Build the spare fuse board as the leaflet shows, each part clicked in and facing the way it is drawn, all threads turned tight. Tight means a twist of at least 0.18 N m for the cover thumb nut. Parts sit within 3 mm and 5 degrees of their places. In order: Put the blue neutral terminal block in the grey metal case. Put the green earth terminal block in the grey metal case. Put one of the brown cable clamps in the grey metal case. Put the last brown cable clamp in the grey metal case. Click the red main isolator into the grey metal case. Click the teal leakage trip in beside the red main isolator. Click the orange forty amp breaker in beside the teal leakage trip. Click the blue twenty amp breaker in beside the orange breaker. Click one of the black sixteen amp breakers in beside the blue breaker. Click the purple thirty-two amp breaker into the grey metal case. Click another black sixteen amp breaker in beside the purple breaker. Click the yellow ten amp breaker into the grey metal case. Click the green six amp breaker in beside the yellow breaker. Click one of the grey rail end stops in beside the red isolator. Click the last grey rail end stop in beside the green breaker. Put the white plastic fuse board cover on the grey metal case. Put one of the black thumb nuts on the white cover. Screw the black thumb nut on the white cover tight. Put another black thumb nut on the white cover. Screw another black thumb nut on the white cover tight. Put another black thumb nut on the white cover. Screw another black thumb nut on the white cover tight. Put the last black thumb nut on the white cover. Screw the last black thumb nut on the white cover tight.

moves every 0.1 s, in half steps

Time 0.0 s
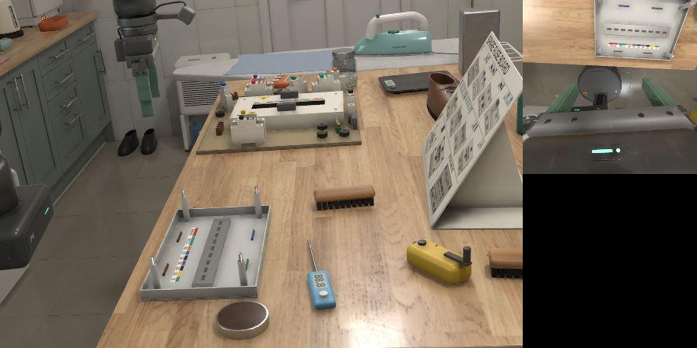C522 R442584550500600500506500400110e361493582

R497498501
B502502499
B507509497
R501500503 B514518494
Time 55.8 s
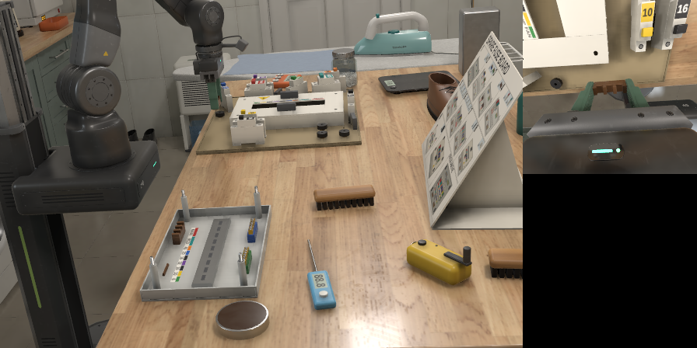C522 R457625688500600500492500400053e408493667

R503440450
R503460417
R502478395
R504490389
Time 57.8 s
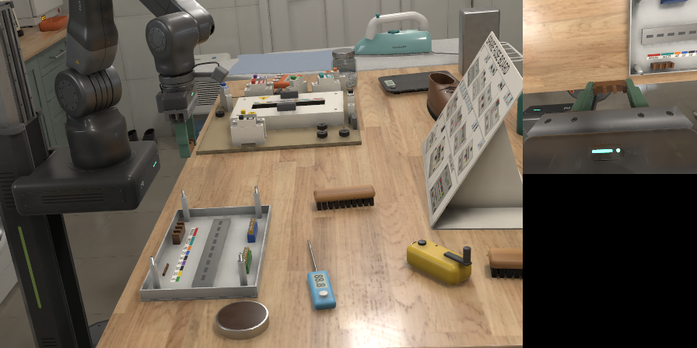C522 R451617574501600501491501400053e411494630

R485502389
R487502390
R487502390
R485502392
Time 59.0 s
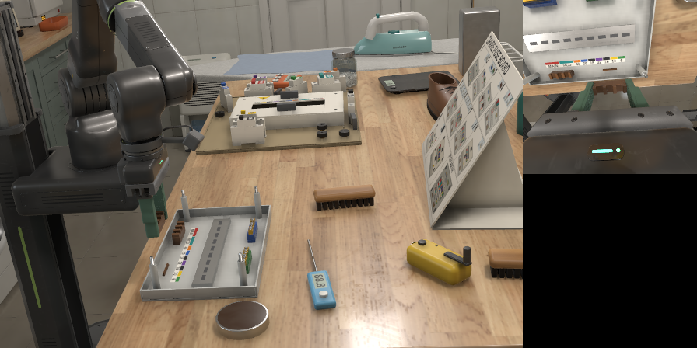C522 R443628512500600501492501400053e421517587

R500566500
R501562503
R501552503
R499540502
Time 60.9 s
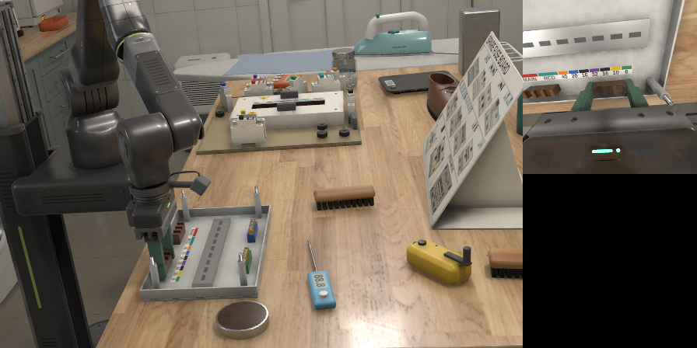C522 R443646512500600500492500400053e425525579

R499520502
R499526502
R499534502
hold
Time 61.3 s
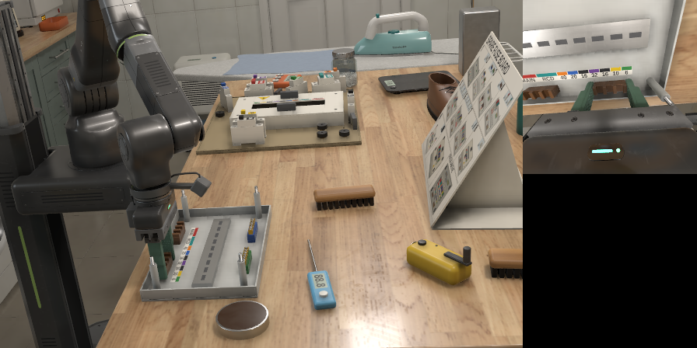C522 R444646512500600500492500400053e426526578

hold
R499522502
R499508502
R499500502
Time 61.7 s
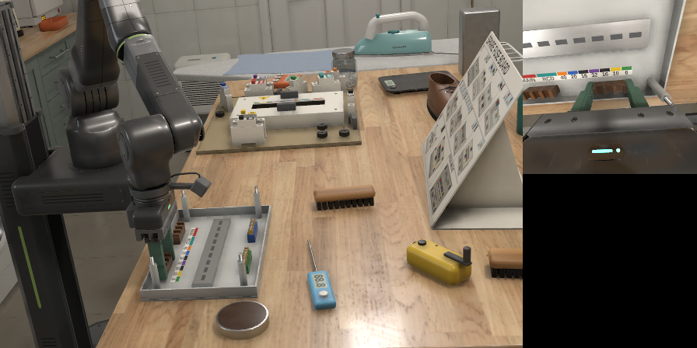C522 R444646512500600500492500400053e425526579

R499494502
R499492502
hold
hold
R499492502500500500510
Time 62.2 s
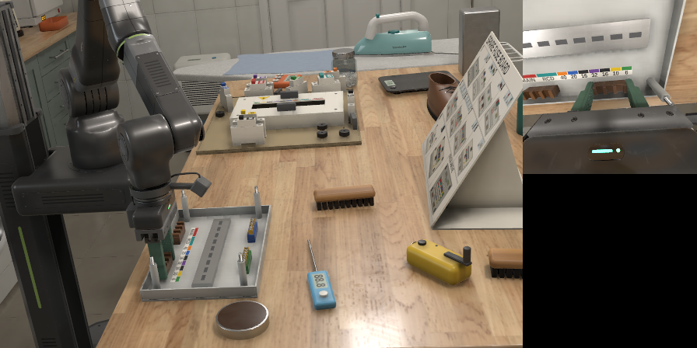C522 R444646512500600500492500400053e425525579

R499492502500500500509
hold
hold
hold
hold
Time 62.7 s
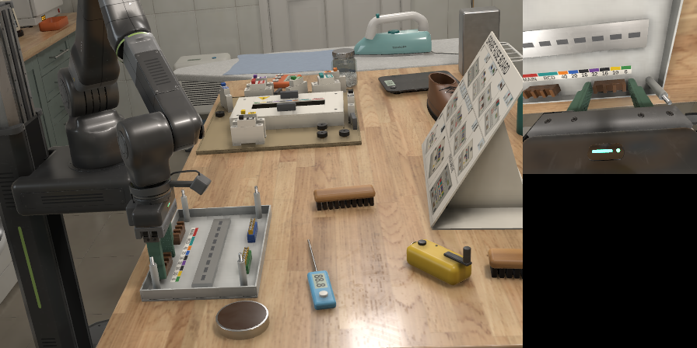C522 R444645512500600500492500400062e425525579

hold
hold
R498482503
R498460503
R499430502
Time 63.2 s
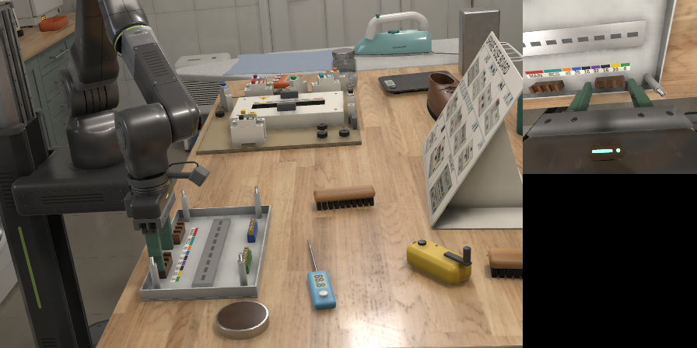C522 R443640512500600500492500400062e424523581

R500410504
R503410521500498500500
R507424542500492500495
R512442571500486500500
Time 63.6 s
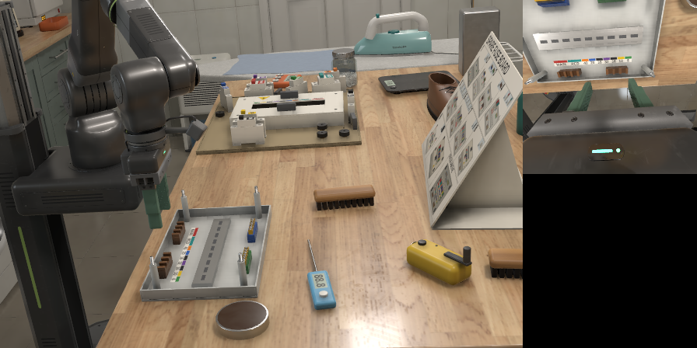C522 R445622518500600500495500400062e421514591

R516458595500482500500
R519474609502480501500
R520482612502478501500
R518488611500478500500
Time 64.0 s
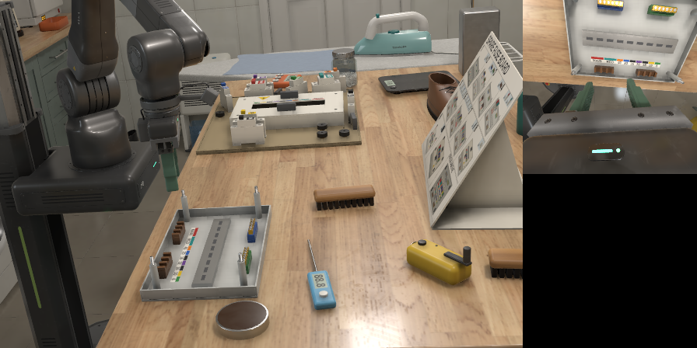C522 R449617541500600500511500401057e418503607

R517490612500478500500
R519494613500478500500
R520496612503480499500
R520498612503480499500
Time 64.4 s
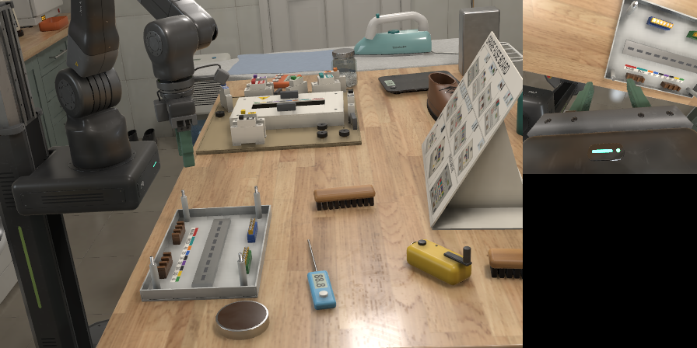C522 R453616565500600500526500404057e415497622

R520498612500478500500
R520500612500478500500
R520500612501478498500
R518498611503478499500
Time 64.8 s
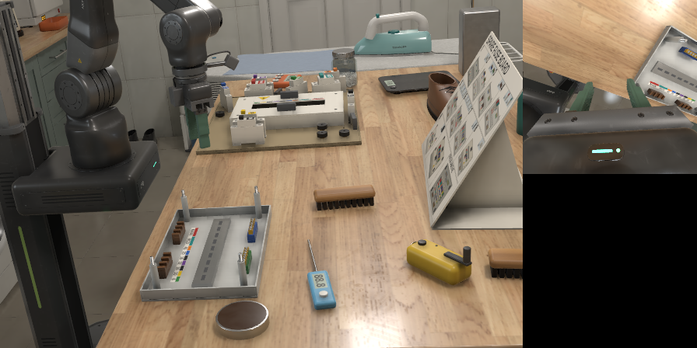C522 R457616589500600500542500409057e410493635

R518498611502478501500
R520500612500480500500
R520500612501480498500
R520498612503478499500
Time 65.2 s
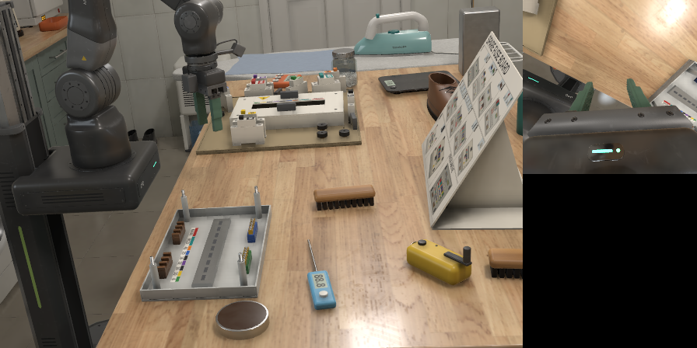C522 R460616613500600499556499417057e405491644

R521500610503478499500
R522500611501478498500
R522500611502480501500
R522498611502480501500
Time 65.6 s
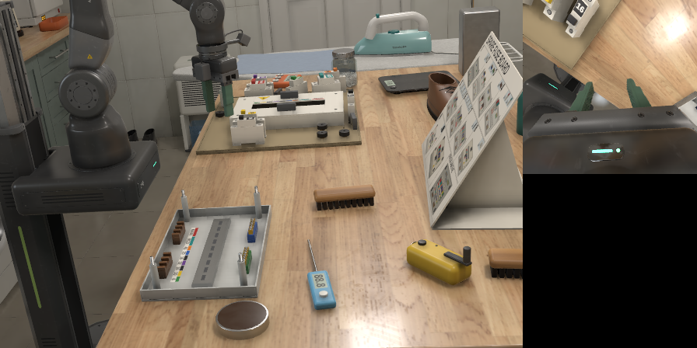C522 R465616637499600499568500427057e402491650

R522498611503478499500
R520500612503478499500
R521500613503478499500
R522500611501478498500
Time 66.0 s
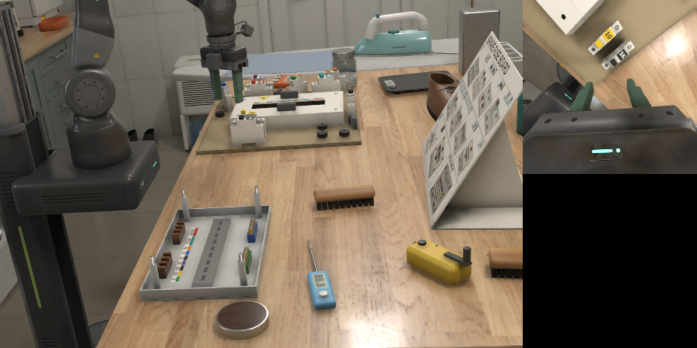C522 R469616661500600499580500439057e404491655

R522498611501478498500
R522498611502480501500
R522500611502480501500
R521500613502478501500
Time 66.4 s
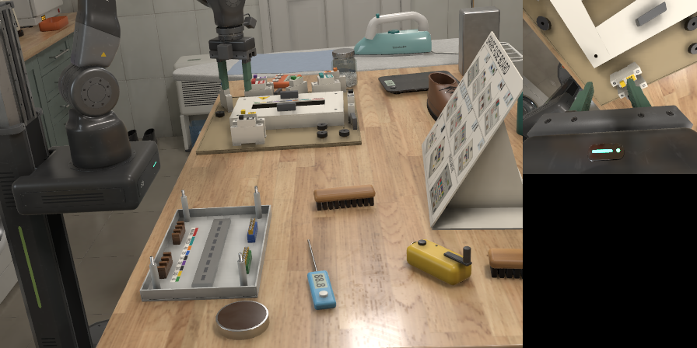C522 R473616684500600499588500453057e409493663

R521500613503478499500
R524500612503478499500
R522500611502478501500
R522502611502480501500
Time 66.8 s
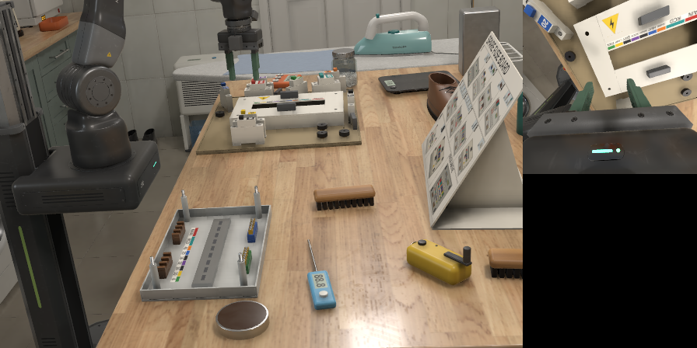C522 R477616708499600499595500468057e415496674

R521504610501480498500
R519506609501478498500
R519510609502478501500
R519516604502480501500
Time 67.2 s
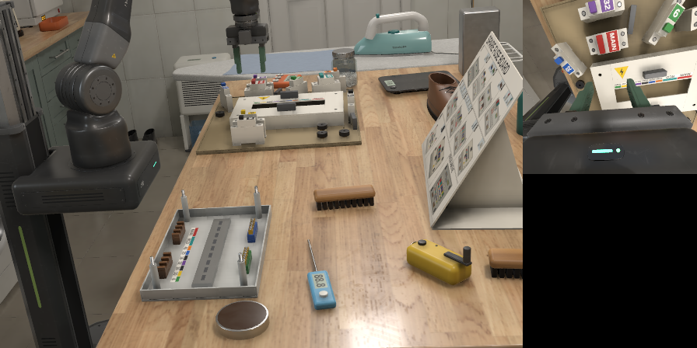C522 R481618733499600499599500483057e421502687

R519520594503482499500
R511524566501486498500
R505524536501492498500
R502514515
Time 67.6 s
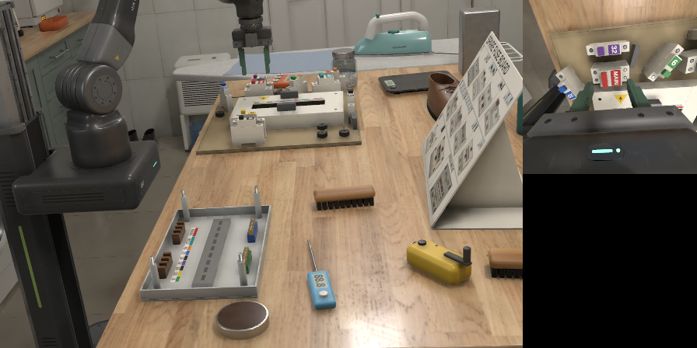C522 R483623745500600499600500492057e425509698

hold
hold
hold
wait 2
R499500494
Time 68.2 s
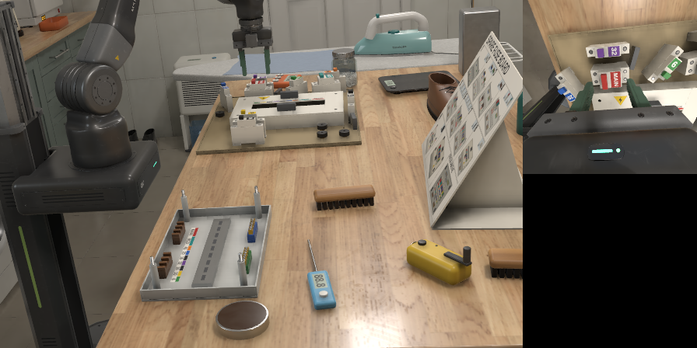C522 R484623746500600500600500492057e425509699

hold
R499498494
hold
hold
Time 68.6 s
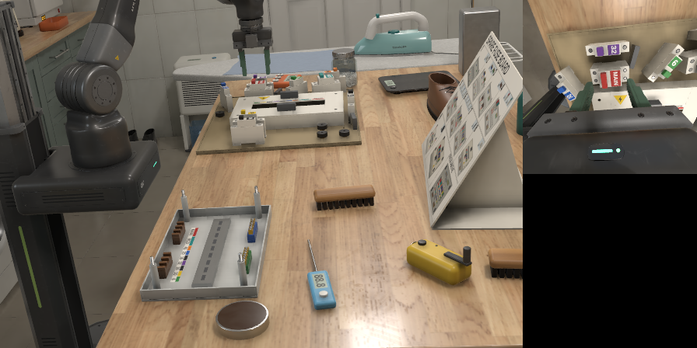C522 R484623745500600500600500492057e425509698

R498510499
R500522500
R500534500
R499540497
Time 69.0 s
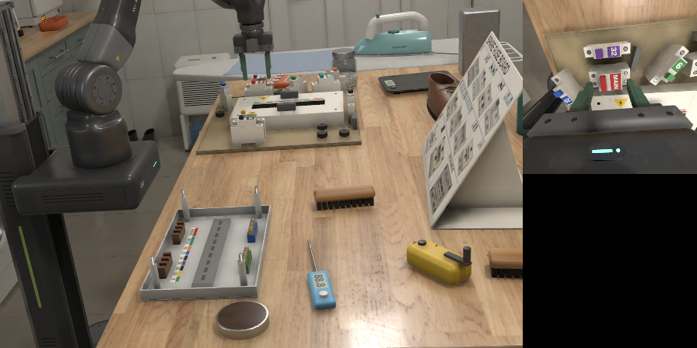C522 R484628745500600500600500492057e427511700

R499534497
R498524499
R498512499
hold
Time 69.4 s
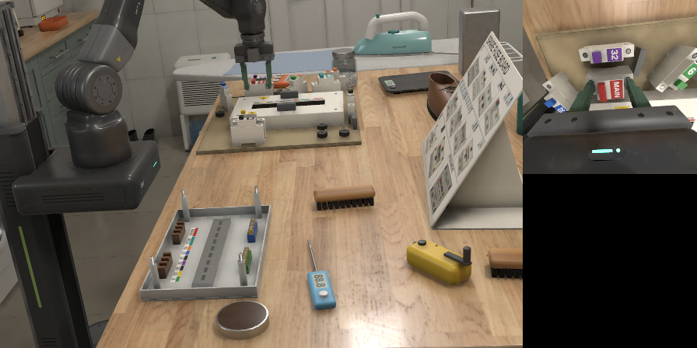C522 R484634745500600500600500492057e429513702

R499498497500500500460
R498498499500500500460
R498498499500500500460
hold
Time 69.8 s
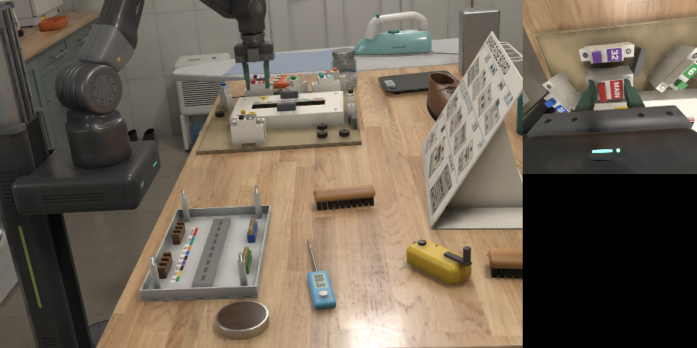C522 R484634745500600500600500492044e429513702

R499498497500500500460
R499498497500500500490
R499498497500500500490
R498498499500500500490
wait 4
R499482497
R499462497
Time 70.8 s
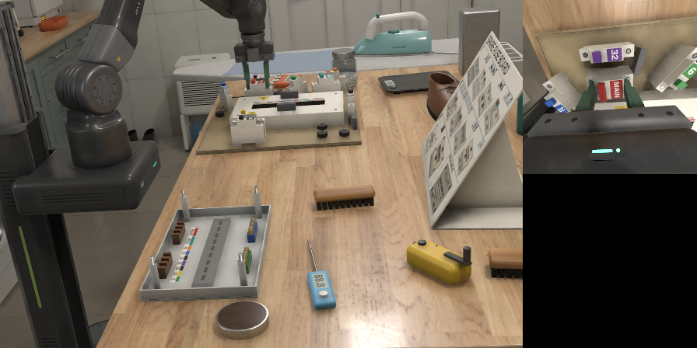C522 R484633745500600500600500492044e429513702

R498432499
R498410499
R498410496
R497426486
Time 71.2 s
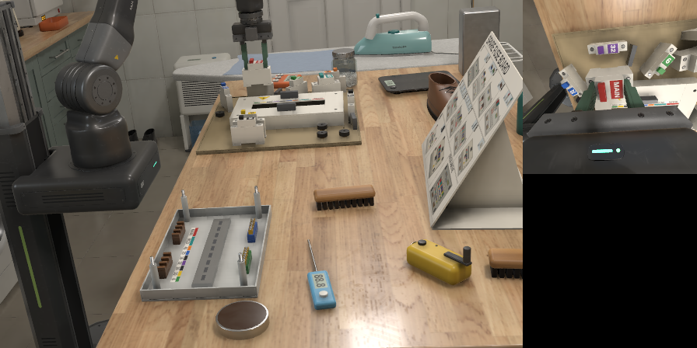C522 R484616745500600500600500492044e424507696

R494446456
R491460424
R487474400
R488482391
